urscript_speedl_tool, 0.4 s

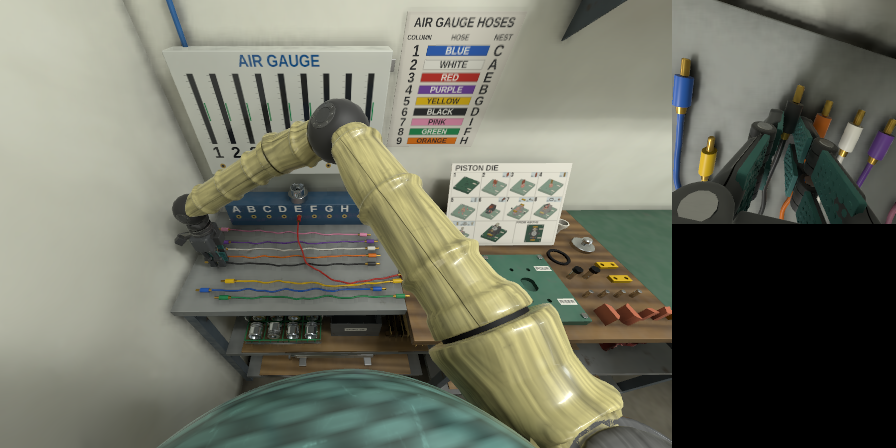R -404 673 511, 0 100 0, 0 0 100, 13. Base. Camera 1563, 0 70 72, 100 0 0

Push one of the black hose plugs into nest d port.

speedl(in_tool([-0.068, 0.036, -0.186, 0.01, 0.00, 0.51]), a=5)
rq_move(255)
set_base([0.000, 0.000, 0.000])
